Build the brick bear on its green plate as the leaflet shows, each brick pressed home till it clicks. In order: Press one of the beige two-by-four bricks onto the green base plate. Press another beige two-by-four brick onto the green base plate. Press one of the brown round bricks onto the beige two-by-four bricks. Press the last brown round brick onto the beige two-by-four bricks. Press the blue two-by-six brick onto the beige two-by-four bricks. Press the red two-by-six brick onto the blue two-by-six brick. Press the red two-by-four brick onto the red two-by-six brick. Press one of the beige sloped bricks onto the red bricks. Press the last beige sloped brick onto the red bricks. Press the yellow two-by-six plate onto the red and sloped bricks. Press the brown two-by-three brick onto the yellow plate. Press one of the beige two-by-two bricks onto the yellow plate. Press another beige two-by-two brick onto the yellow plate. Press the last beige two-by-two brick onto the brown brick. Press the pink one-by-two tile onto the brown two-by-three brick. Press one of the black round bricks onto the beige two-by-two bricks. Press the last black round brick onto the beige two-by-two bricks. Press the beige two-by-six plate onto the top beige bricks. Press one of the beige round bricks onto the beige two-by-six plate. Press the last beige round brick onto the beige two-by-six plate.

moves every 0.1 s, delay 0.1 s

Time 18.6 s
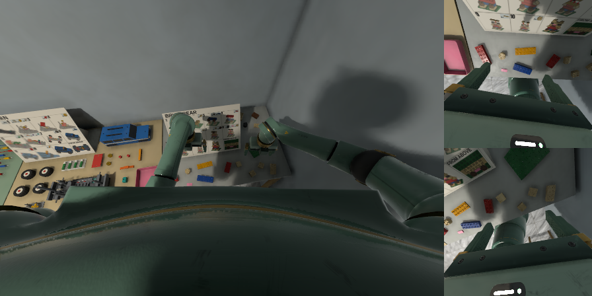C563 R545668327499600500600501500110e597589282 L466666330500600500600500499110e452609259 E501564

hold
R492499496e498498503
R481497490e495496509
R467498484e489495515
R457500478e481496518
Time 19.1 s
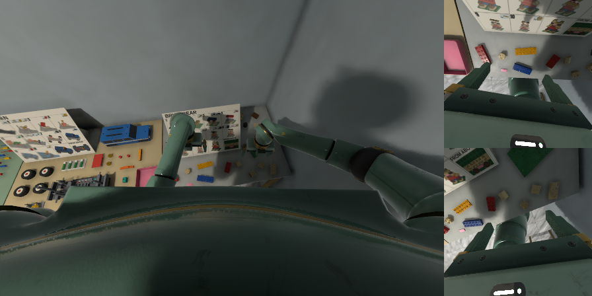C563 R541667325499600500600501500110e596588284 L465666330500600500600500499110e452609259 E501564

R457503477e477496518
R463505480e477496516
R474506486e481497512
R484504491e487498507
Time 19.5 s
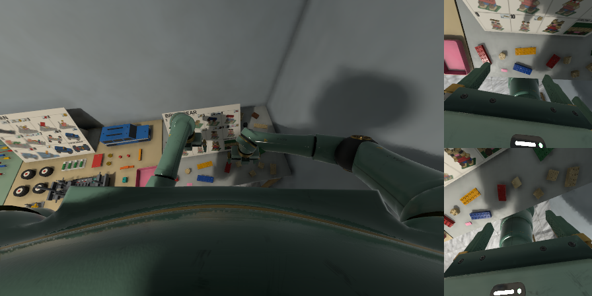C563 R524669316500600500600500500110e588586291 L466666330500600500600500499110e452609259 E501564

R491502495e493498505
R495501497e496498504
Re499498503
hold
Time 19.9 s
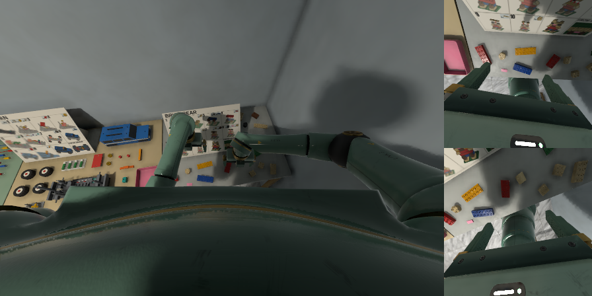C563 R520670314500600500600500500110e583586294 L466666330500600500600500499110e452609259 E501564

R500500500
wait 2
L501498501
L503495506502501499500
L508488516506503498500e494498508
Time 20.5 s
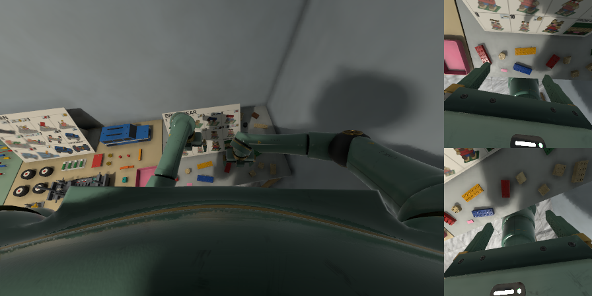C563 R520670314499600500600501500110e583585294 L466665330500600500600500499110e452609259 E501564

L514480526509505497500e489497514
L521472534512507496500e486495520
L527465538514509494500e483493524
L533459539516511493500e479490528
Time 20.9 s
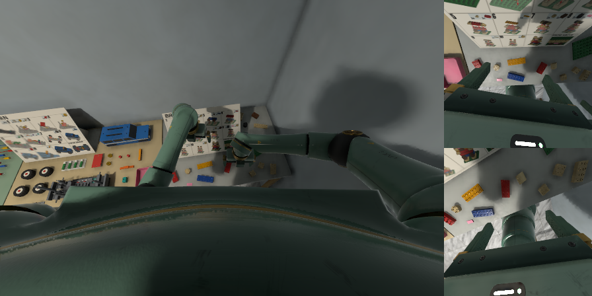C563 R520670314499600500600501500110e583585294 L473656342505599514599496491110e449608264 E501564

L537455536516513493500e475487532
L540454528515515492500e472483534
L540456519513517493500e469479535
L536463508510518494500e468474535
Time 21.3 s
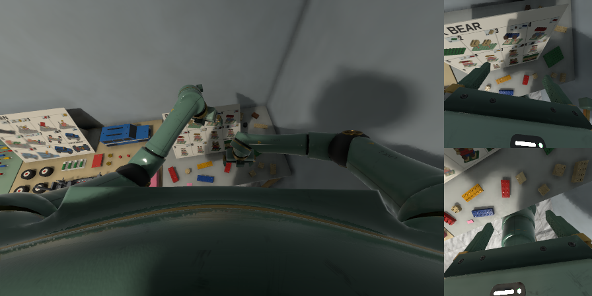C563 R520670314499600500600501500110e583585294 L486640355517594531596492473110e439602277 E501564

L530471498507520497500e467469535
L521481489504520500500e468465534
L510491483501520504500e469462531
L496500479499518507500e470459528
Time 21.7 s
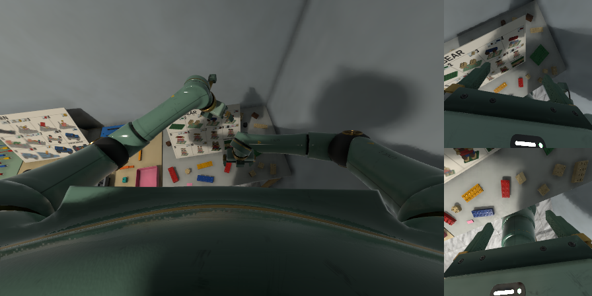C563 R520670314499600500600501500110e583585294 L499628354529589534583494445110e427590292 E501564

L482507478496515510500e471457524
L469513478493511511500e472457519
L459515479492508511500e472456515
L451515481491504511500e473458510
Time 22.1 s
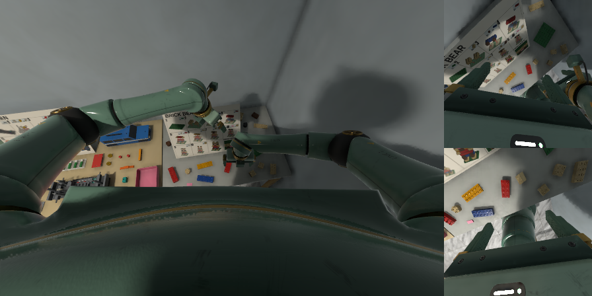C563 R520670314499600500600501500110e583585294 L491631345522594524571501430110e415573302 E501564

L446513481490500510500e475461506
L445510482489498509500e478464503
L448508483490496508500e480467500
L453505484491494507500e483472498
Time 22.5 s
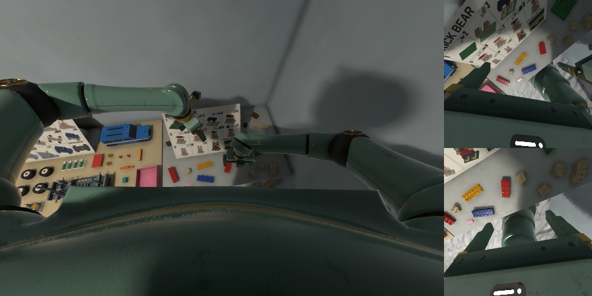C563 R520670314499600500600501500110e583585294 L472636339511599513571501429110e404557304 E501564

L458503486492494506500e485476497
L466502488494495505500e490481498
L475501490495496504500e493487498
L484500493497497503500e495491498
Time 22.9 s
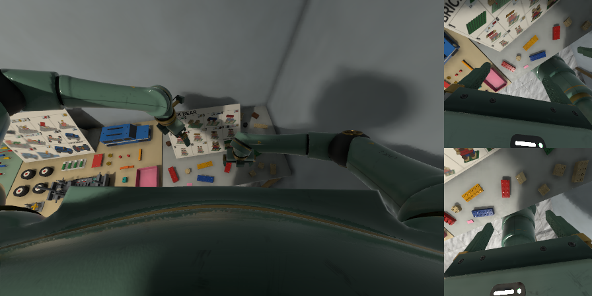C563 R520670314499600500600501500110e583585294 L454638332502600502576500435110e397547303 E501564

L492500497e499496500
hold
hold
hold
B500500499
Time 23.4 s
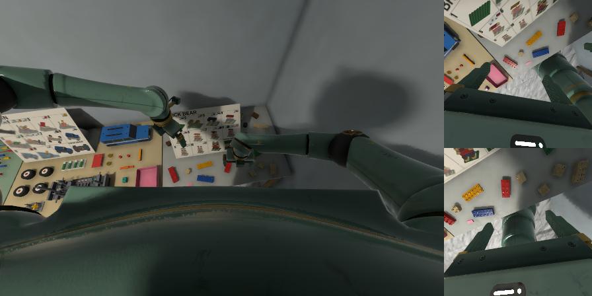C563 R520670314499600500600501500110e583585294 L451638331500600500578500437110e396545302 E501564

B500502491
B500505476
B500508460
B501510446
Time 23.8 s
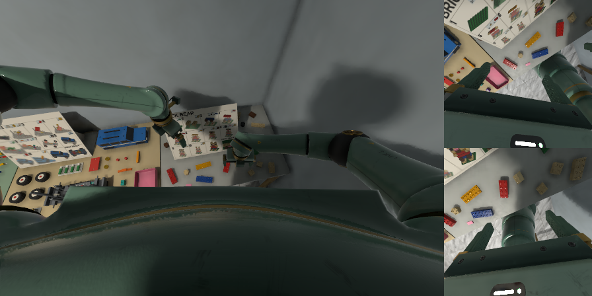C563 R520670314499600500600501500110e583585295 L451638331500600500578500437110e396545301 E501564

B501512435
B501513430
B501513431
B501512435
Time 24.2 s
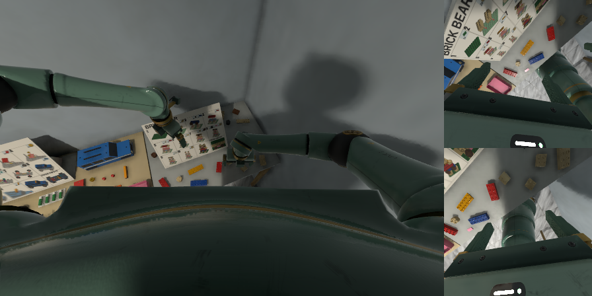C563 R520670314499600500600501500110e583585294 L451638331500600500578500437110e396545302 E501564

B501511446
B501508459
B500505476
B500502489
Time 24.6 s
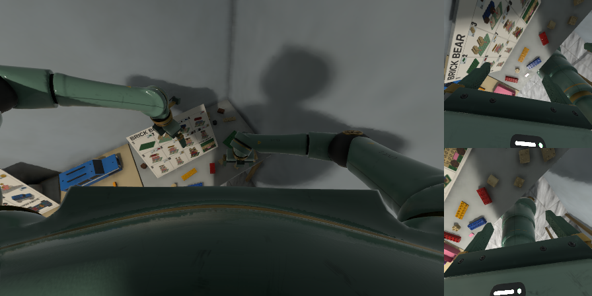C563 R520670314499600500600501500110e583585295 L451638331500600500578500437110e396545301 E501564

B501500490
B502500482
B503501471
L500500500 B504501461
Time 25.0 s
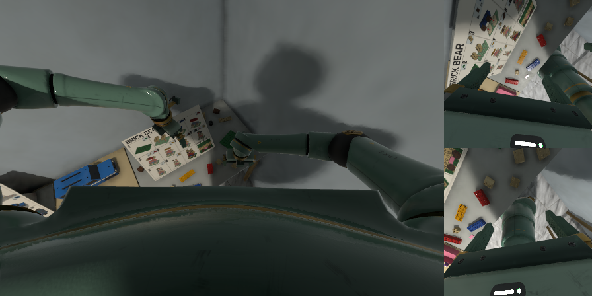C563 R520670314499600500600501500110e583585295 L451638331500600500578500437110e396545301 E501564

B505501451
B506501442
B507502434
B508502428
